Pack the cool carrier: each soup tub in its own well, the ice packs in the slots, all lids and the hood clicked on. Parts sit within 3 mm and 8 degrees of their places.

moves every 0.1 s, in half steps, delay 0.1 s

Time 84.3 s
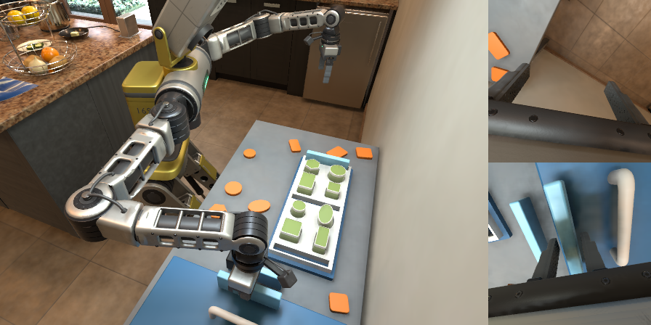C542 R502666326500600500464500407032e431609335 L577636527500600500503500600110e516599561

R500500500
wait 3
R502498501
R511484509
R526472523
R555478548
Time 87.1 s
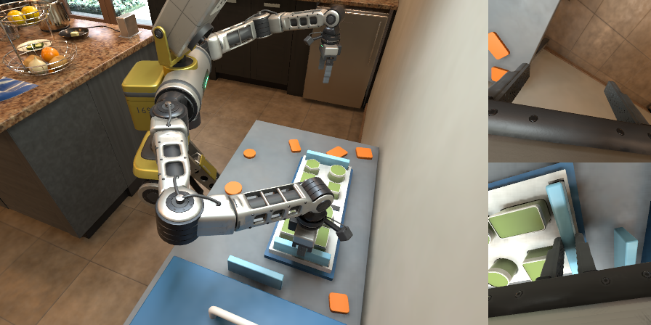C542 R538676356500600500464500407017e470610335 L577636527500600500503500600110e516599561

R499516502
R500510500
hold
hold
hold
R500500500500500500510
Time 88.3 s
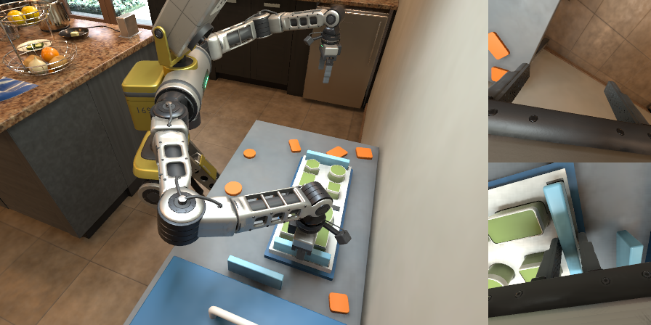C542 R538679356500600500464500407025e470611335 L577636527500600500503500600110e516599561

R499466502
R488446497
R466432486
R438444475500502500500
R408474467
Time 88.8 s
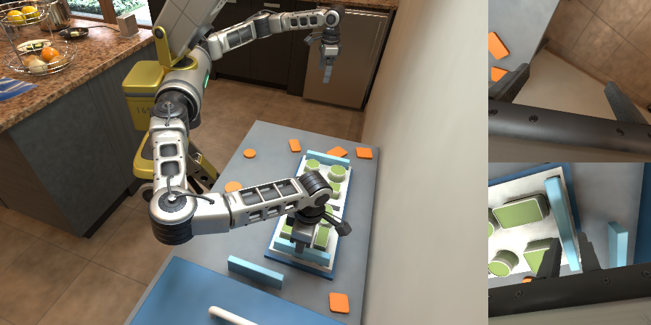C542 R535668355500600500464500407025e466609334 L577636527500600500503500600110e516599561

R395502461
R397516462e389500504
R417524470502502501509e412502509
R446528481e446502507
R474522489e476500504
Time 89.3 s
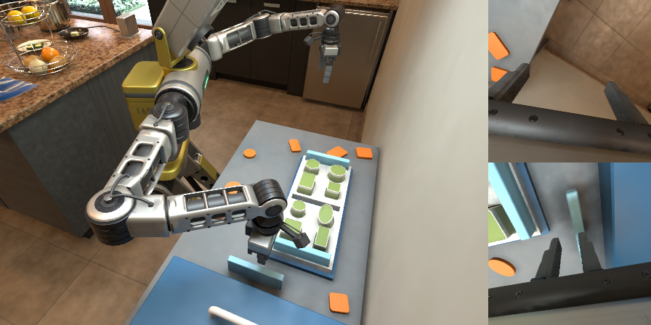C542 R510667346500600500462500407034e439609334 L577636527500600500503500600110e516599561

R490510496e493500500
R498502499e501500498
Re500500500
hold
hold
hold
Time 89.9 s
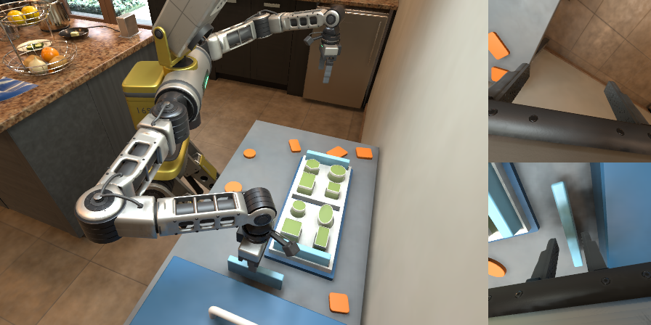C542 R507670344500600500462500407034e436609334 L577636527500600500503500600110e516599561

R500524500
R501550498500498500500
R499558497
R498550499
R500530500
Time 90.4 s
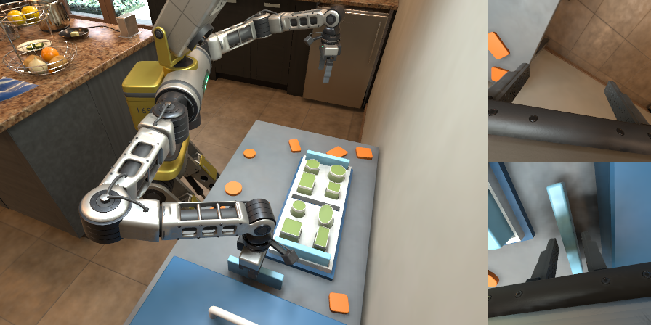C542 R507680344500600501463500407034e437608334 L577636527500600500503500600110e516599561

R500510500498500499466
R500500500
hold
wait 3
R502496501
R504476505
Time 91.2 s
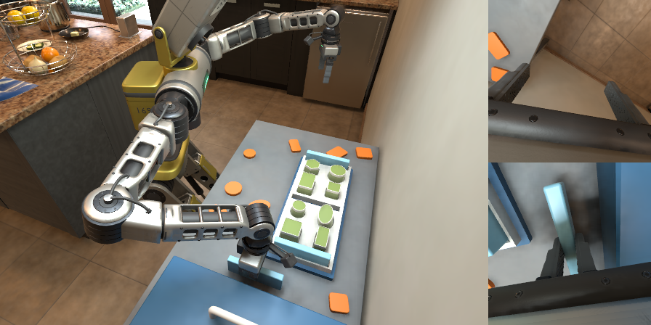C542 R507682344500600500463500407017e438608334 L577636527500600500503500600110e516599561

R509452512
R524426529
R543408548
R559414567
R568432580
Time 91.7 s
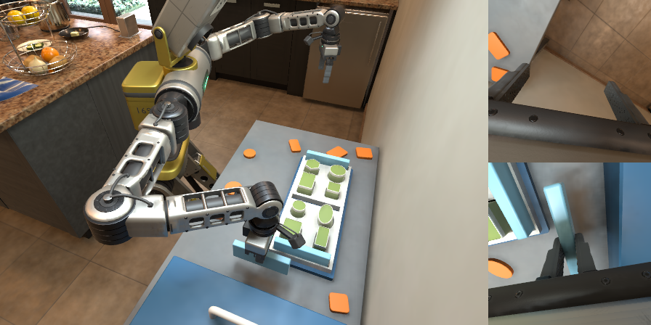C542 R512668350500600500463500407017e442608333 L577636527500600500503500600110e516599561

R576462590
R582486595e623494510 Le500502500
R584500599e626492524
R585502598e624494535
R583504598e619494548
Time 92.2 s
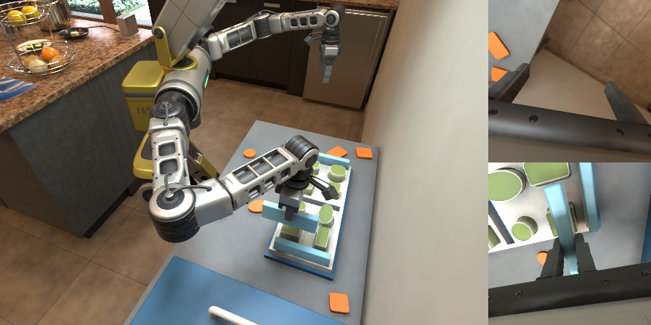C542 R532659374500600500463500407017e472607335 L577636527500600500503500600110e516599561

R584504596
R580512592500498500500
R570526581
R546538552
R521540523
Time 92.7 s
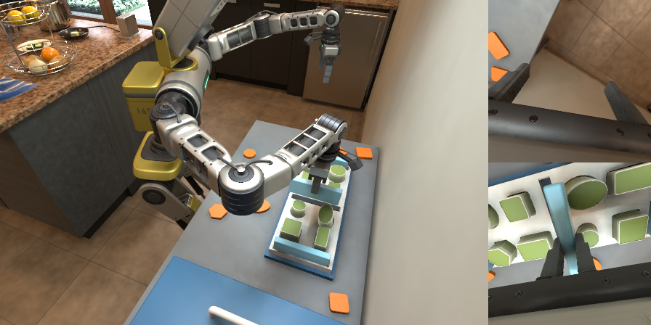C542 R553662399499600499464499407017e500607351 L577636527500600500503500600110e516600561

R505526503
R500510500501500498500
hold
hold
R498514499
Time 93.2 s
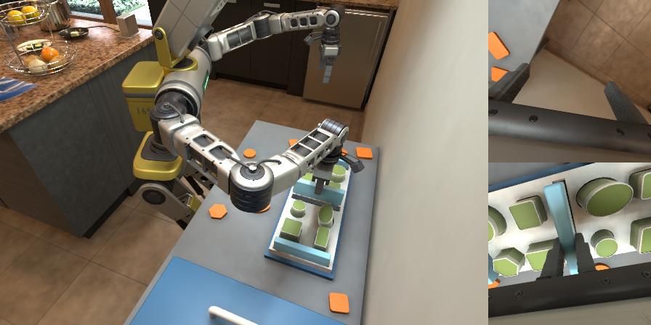C542 R556668402500600500464500407017e503610353 L577636527500600500503500600110e516600561

R498530499
R500534500
R500528500
R500524500
R500522500
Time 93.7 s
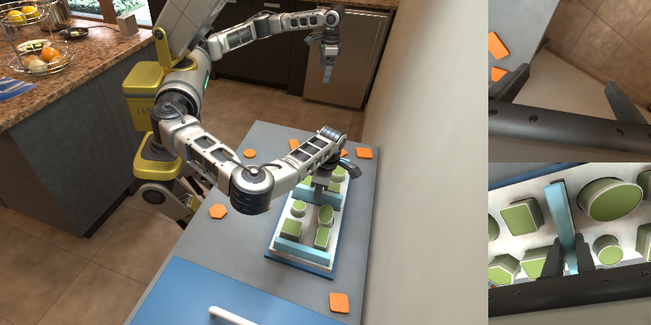C542 R556674402500600500464500407017e503612353 L577636527500600500503500600110e516600561

R500520500
R500514500
R500508500
hold
hold
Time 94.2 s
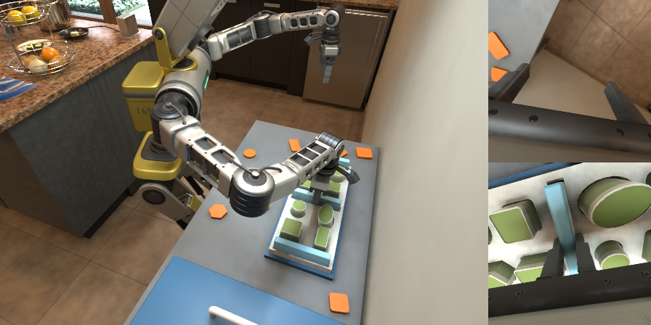C542 R556678402500600500464500407017e503614353 L577636527500600500503500600110e516600561

R500500500500500500510
R500500500500500500508
hold
hold
R500498500
R500496500
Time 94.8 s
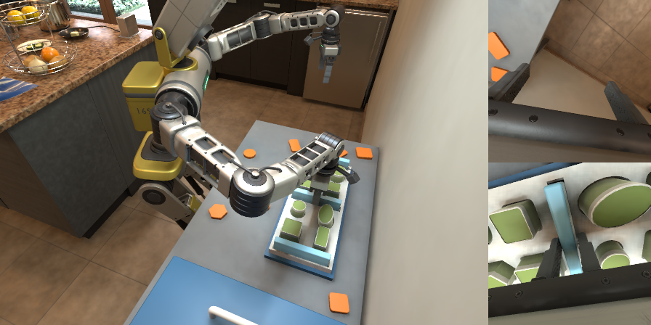C542 R556678402500600500464500407025e503614353 L577636527500600500503500600110e516600561

R500482500
R500462500
R499444516500488500500
R498436546500468500500
R493448576500446500500
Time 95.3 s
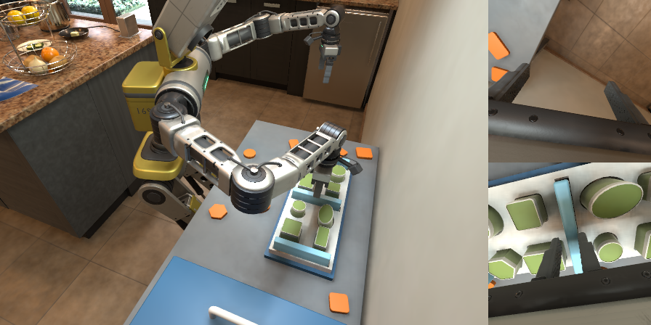C542 R555669404500600500470500405025e504612353 L577636527500600500503500600110e516600561

R494474597500430500500e547486550
R493494606499422502529e552492565
R493502611499418502500e551498569
R493502611500418500500e547500576
R493500611502420501500e542500580
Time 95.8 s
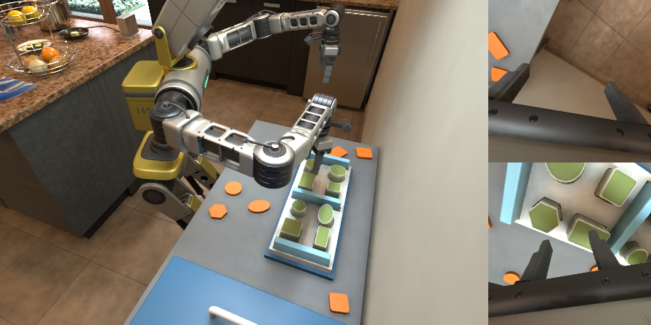C542 R553664431500600499536499407054e515608368 L577636527500600500503500600110e516599561

R493498611502420501500e540498588
R493500611501418498500
R493508611501418498500
R493524611502420501500
R495542607502422501500
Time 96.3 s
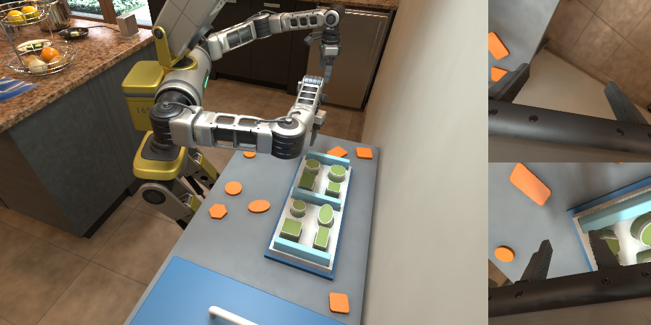C542 R551665461500600499590500457054e525609391 L577636527500600500503500600110e516599561

R495558600501426498500
R495560580501442498500
R496552552501462498500
R500534523501480498500
R500516507
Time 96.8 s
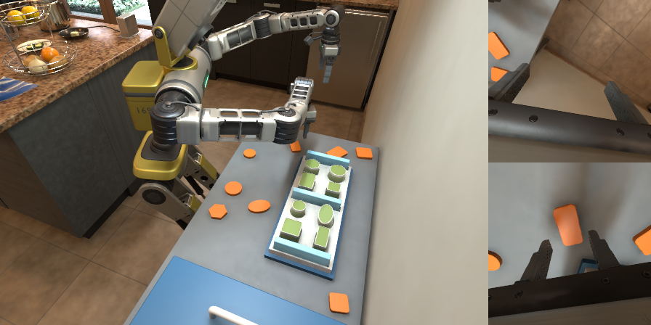C542 R549679482500600499600500508054e526616414 L577636527500600500503500600110e516599561

hold
R500500500
hold
R500510500
R502530501
R501546503
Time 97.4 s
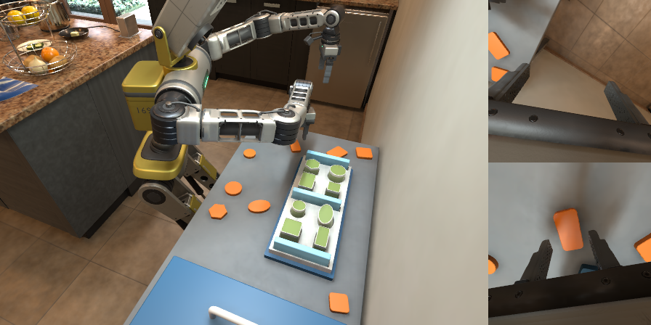C542 R550682482501600500600500509054e526617415 L577636527500600500503500600110e516599561

R499548502
R500534500
hold
R500502500500500500460
R500500500500500500460
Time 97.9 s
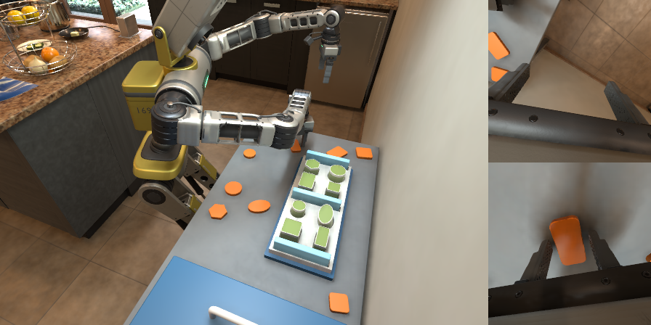C542 R550690482500600500600500509054e525622416 L577636527500600500503500600110e516599561

R500500500500500500460
R500500500500500500490
R500500500500500500490
R500500500500500500490
R499488497
R500468493500502500500
R500442477500504500500
R502418452499506502500
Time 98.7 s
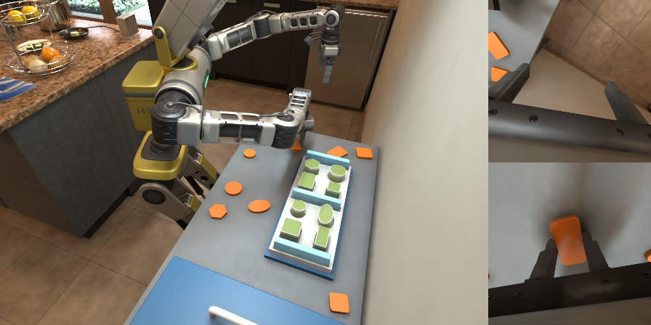C542 R549687482501600500600499508037e525620415 L577636527500600500503500600110e516599561

R502410428501508503500
R502422409500510500500
R501446392500512500500
R501470381499514502500
R502488374499514502500
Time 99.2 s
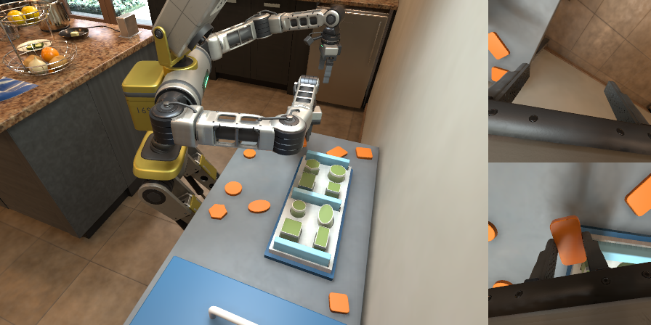C542 R550667462501600500600499500037e525610394 L577636527500600500503500600110e516599561

R502496374499514502500
R502500374499514502500
R502500374499514502500
R502498374500514500500
R502498374500514500500
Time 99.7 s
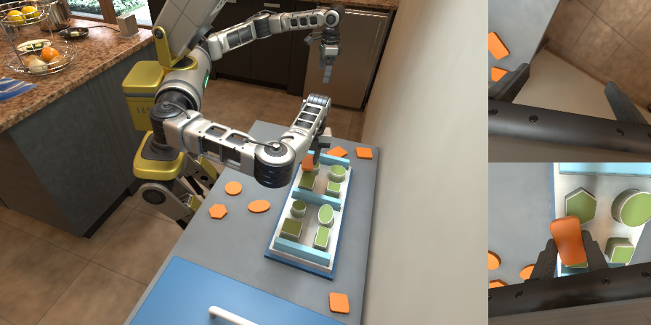C542 R551666428500600500599500487037e514609366 L577636527500600500503500600110e516599561

R502498374499514502500
R502498374499514502500
R501498376498514499500
R501498376498516499500e440494453
R502498379500514500500e446494462
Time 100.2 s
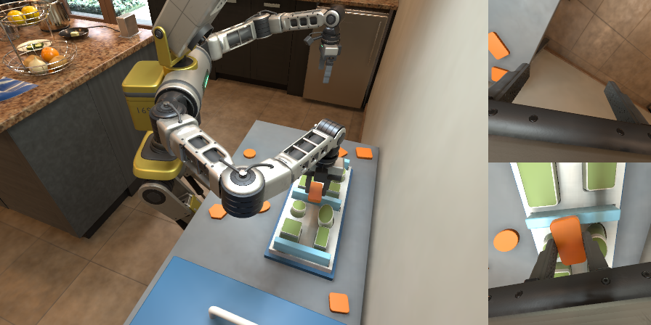C542 R552665395500600500597500475037e497609348 L577636527500600500503500600110e516599561

R503500382500514500500e452498471
R502504402499512502500e463502480
R501510434e477502488
R500512465498504499500
R501506487498502499500
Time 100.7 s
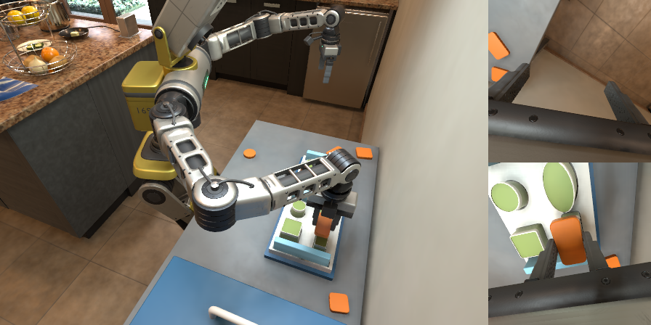C542 R553666368499600500593501464037e486609341 L577636527500600500503500600110e516600561

hold
hold
hold
R500520500
R502538501
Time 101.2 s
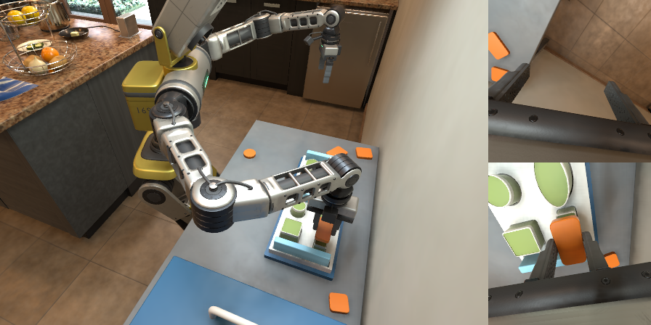C542 R553667366500600500593500463037e485609341 L577636527500600500503500600110e516599561

R502538501
R500524500
R500518500
R500518500
R500516500
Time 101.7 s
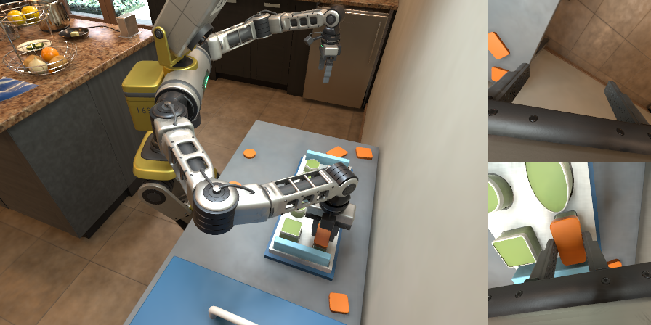C542 R553674366500600500593500463037e486611341 L577636527500600500503500600110e516599561

R500520500
hold
hold
R498510499502500501510
R498500499502500501508
